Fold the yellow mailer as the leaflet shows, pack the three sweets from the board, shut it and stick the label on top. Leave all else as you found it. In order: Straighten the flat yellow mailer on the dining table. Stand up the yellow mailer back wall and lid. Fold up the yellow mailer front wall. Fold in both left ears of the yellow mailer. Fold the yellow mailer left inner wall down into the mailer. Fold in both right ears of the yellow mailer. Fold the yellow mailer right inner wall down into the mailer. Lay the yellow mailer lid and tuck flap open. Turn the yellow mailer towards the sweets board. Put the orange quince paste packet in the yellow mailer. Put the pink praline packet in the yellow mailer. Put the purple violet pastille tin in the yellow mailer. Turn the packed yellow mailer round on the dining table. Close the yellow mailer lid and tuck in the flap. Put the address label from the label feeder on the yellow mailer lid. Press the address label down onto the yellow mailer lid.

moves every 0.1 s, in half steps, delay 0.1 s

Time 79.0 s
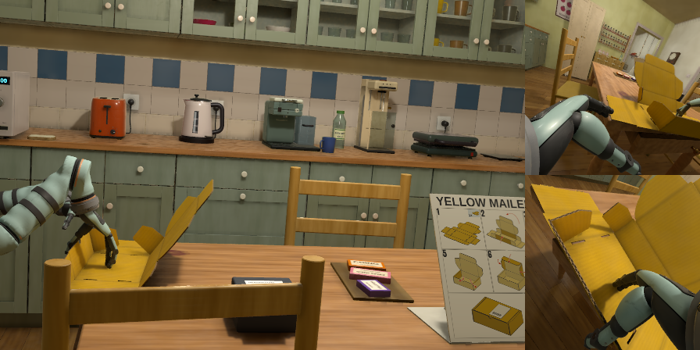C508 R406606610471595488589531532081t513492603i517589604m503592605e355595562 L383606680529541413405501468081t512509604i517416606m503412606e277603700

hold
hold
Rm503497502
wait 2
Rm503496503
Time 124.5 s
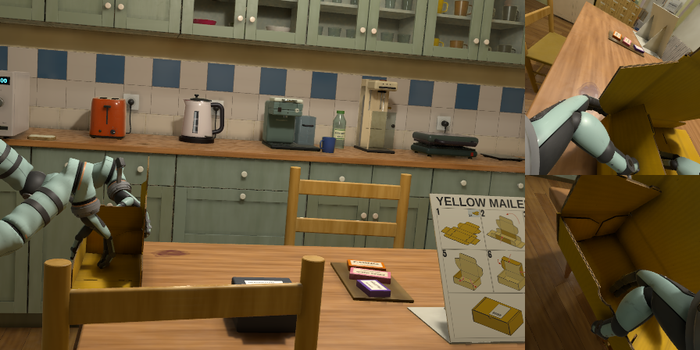C508 R406607609470594485584534543054t513508604i518573605m504574605e362591552 L422593647507539408417451473081t512507602i517411604m505411606e335585711

L490494506508466496500t501494503i500504501m499503499
L488494502508474494500t502497502i500501501m500497500
L482494498508484492500t501495502i500504501m500500499
L478494491508496490500i500502501m500498500
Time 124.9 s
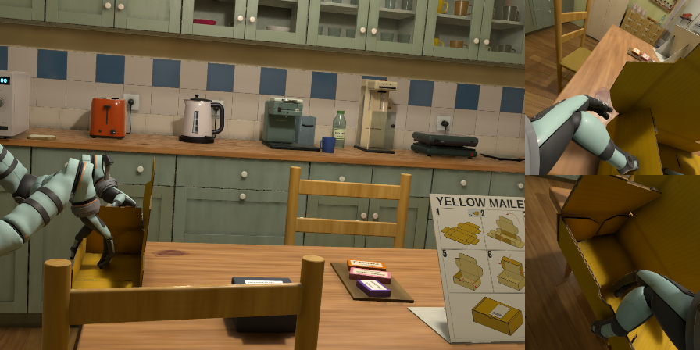C508 R406607609470594485584534543054t513508604i518573605m504574605e362591552 L420591649530544415425456451076t513503604i517413605m503417605e330589711

L476494487510506488500i500503501m500501500
L480494485510514486500
L490492484512520484500t499501501i500503500m500502500
L498490484514524482500
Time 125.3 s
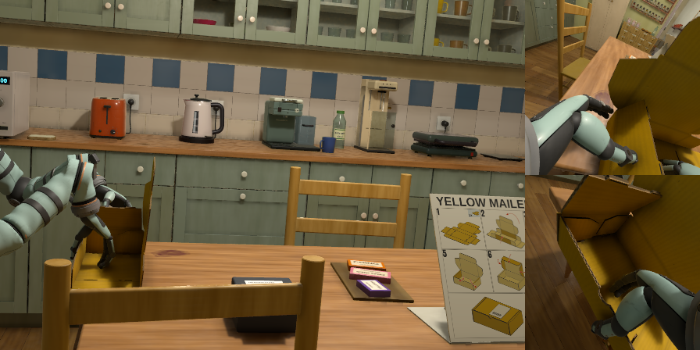C508 R406607609470594485584534543054t513508604i518573605m504574605e362591552 L415590648532546417420467451071t514499605i517415606m504416605e326590712

L502490484514526482500t498502501i500500499
L502490484514528482500i500499500
L502490484513528480500t499495500i500504501m500502500
L504490486513528480500t500485500i500511502m500506500
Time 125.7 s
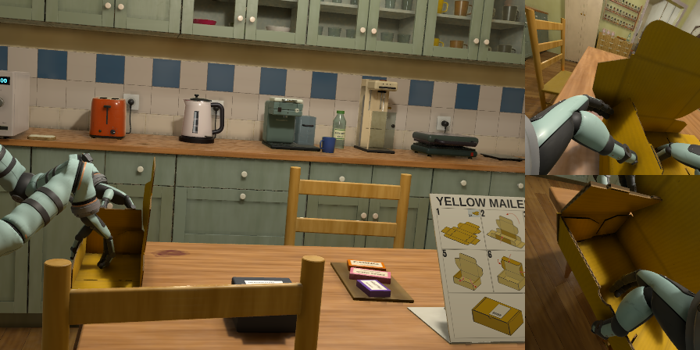C508 R406607609470594485584534543054t513508604i518573605m504574605e362591552 L414588645522552417408483465069t513499606i517417605m504417605e327587715

L504490486514526482500t500478499i500516502m500508500
L502494486516526486500t501476498i500516501m500509500
L502498490518528492500t501482496i500513499m500507499
L502500492520530497500t499520499i501490498m500497500
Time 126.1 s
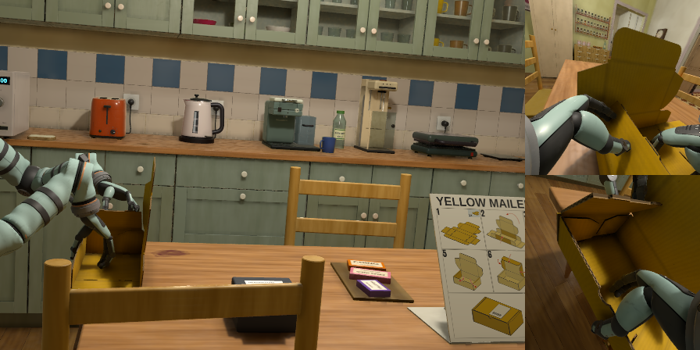C508 R406607609470594485584534543054t513508604i518573605m504574605e362591552 L414586642512558420401499485040t513480606i517430607m504425605e331582718

L500502494520530499500t499514501i501498498m500504501
L500502496522528501500t499512500i501496497m500506500
L500504494522528501500t500506499i500499498m500503500e532474497
L500504492522530499500t500510499i500492500m500495500
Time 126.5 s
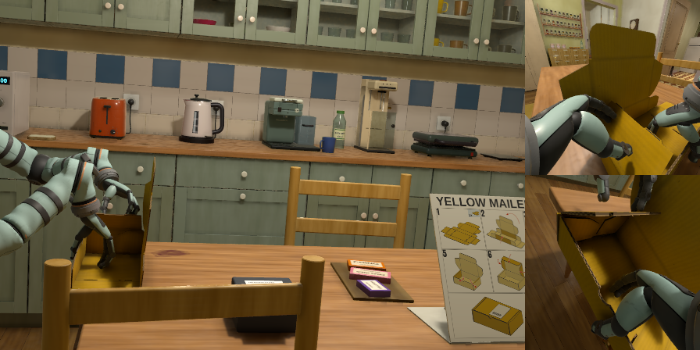C508 R406607609470594485584534543054t513508604i518573605m504574605e362591552 L414587642496570429400501507047t513489605i518430605m504428605e337573721

L500506492522530497500t500502500i500500501m500499501
L500506492522528495500t500504500i500497501m500494501
L502508492520528493500i500499500m500494501
L500510492520528493500t500504500i500497500m500492500
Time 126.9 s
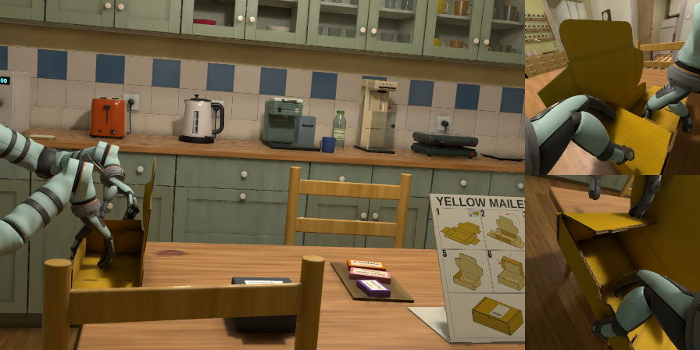C508 R406607609470594485584534543054t513508604i518573605m504574605e362591552 L413588641484581444404502529054t513494605i518427605m503428605e343568720

L500510492522528493500t500502500
L500508494520528491500m500493500
L500508494520528491500i500501500m500497501
L502510494520530491500t500497500i500502500m500502500
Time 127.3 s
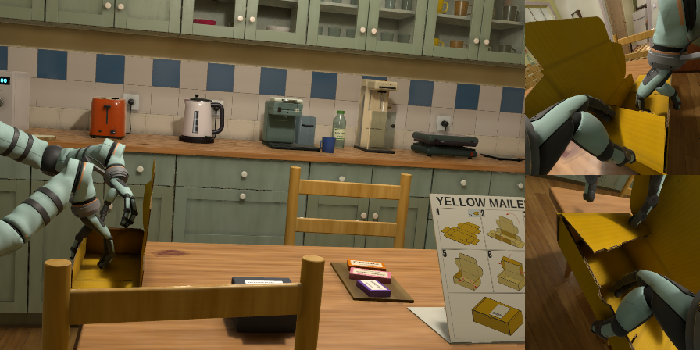C508 R406607609470594485584534543054t513508604i518573605m504574605e362591552 L413590641480590462413502549061t513497605i518424605m503423605e347565717

L502512494516530488500t500490500i499507500m500505500
L500514494514528486500t501480499i499513500m500508500
L500514496514530486500t502475496i499517498m500511499
L500514496516530486500t500506500i500496500m500501501
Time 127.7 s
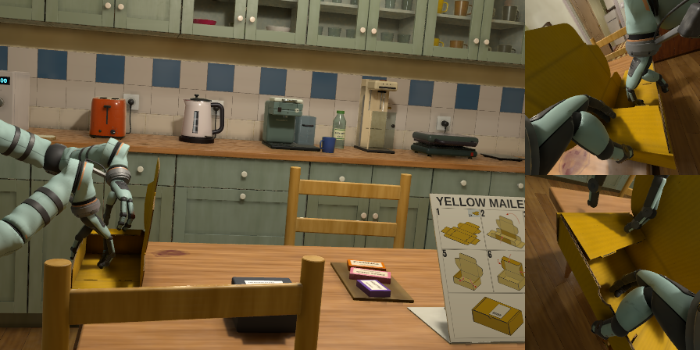C508 R406607609470594485584534543054t513508604i518573605m504574605e362591552 L413593641483596478426502568047t513488605i517431606m503426605e351564714

L500516496516528486500t499509500i501496500m500504501
L500520498514528484500t498517501i501491501m501499502
L500518498512530484500t499508500i500499500m501502501
L498518498512530484500t500503500m501501501
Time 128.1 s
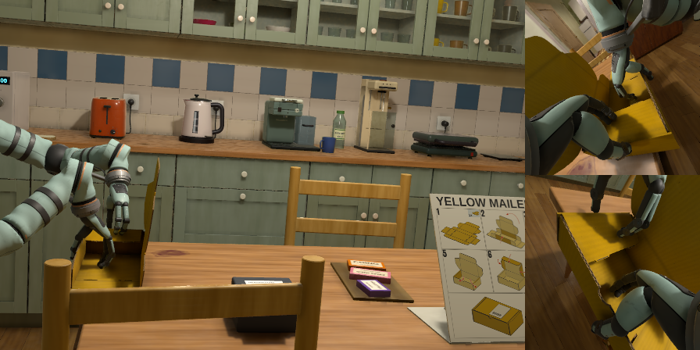C508 R406607609470594485584534543054t513508604i518574605m504574605e362591552 L413596641491599492444501583045t513489604i518432605m503431605e352565712

L498518498510528482500t500497500m500502500
L498518500509528480500i500501500m500501500
L498518502508526482500t501488499i500507499m500504499
L500516502508522484500t500493500i500505500m500502500
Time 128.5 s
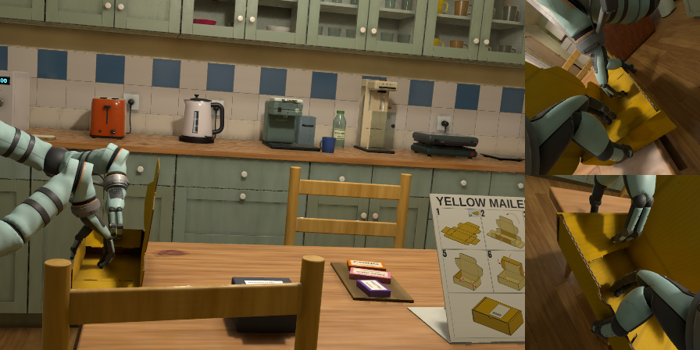C508 R406607609470594485584534543054t513508604i518574605m504574605e362591552 L413599641505600501464501593046t513490605i517431605m504432605e352567711

L502514502506518486500m500502500
L502516502502514490500t500496500i500505500m500504500
L502522502502510492500i500505500m500505500
L502530500502506494500t500496499i500505499
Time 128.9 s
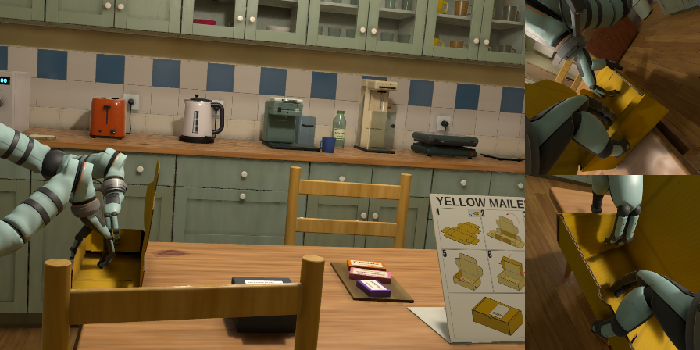C508 R406607609470594485584534543054t513508604i518574605m504575605e362591552 L413603642516599503479501598035t513483604i517436605m504435605e350569711

L502534500t500496499i500505499m500504500
L502522502t500495499i500505499
L502508504t500494499m500503500
L502502504t500493499i500504500m500503500
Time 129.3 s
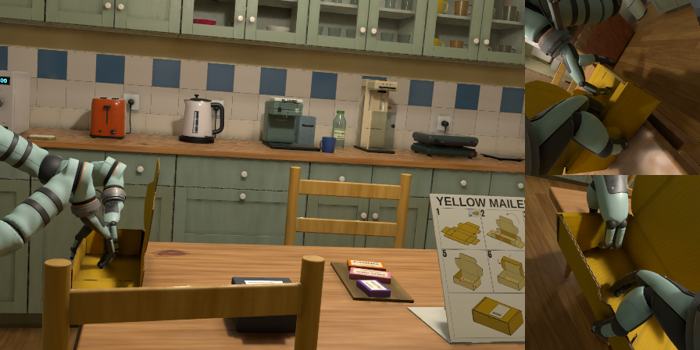C508 R406607609470594485584534543054t513508604i518574605m504574605e362591552 L414608642519598503482500598027t513480604i517441604m504440605e349572710

L502500504t501493499i500505500m500503500
L502500504t501493499i500506499m500504499
L502500504t500492499i500508499m500504499
L502498504t500491498i500508498m500505499
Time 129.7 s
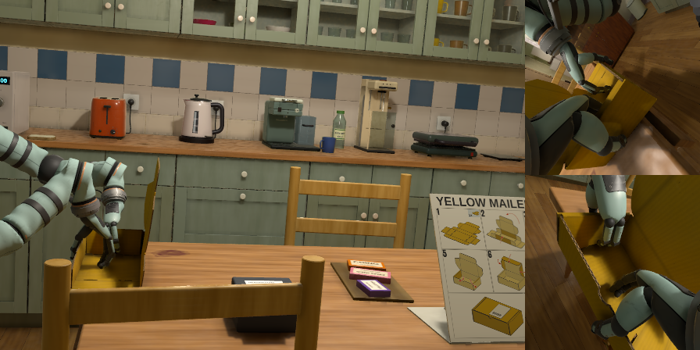C508 R406607609470594485584534543054t513508604i518574605m504574605e362591552 L414609643519598503481500598019t513475603i517444605m504443605e348572711

L502498504t500491497i500508498m500504499
L500498502t500490497i500508498m500504499
L500496500t500491497i500508498m500504499
L502490500496500500500t500491497
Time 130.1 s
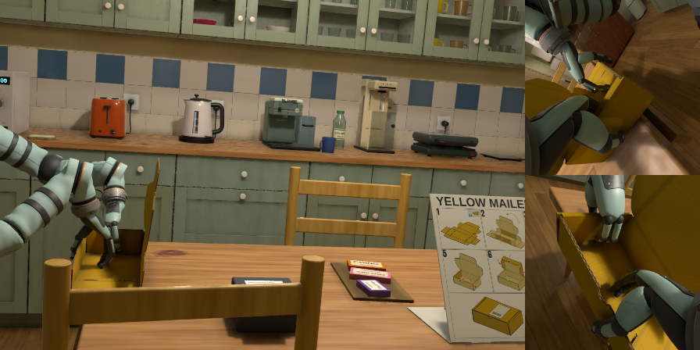C508 R406607609470594485584534543054t513508604i518573605m504574605e362591552 L414609645519598503481500598008t514469602i518449604m504448604e348572712

L502482500492500498500t500489497i499508498m500504500
L500482498492500498500t500488496i499509497m500504499
L500488498t500487495i499510496m500505498
Lt501484494i499512496m500507498
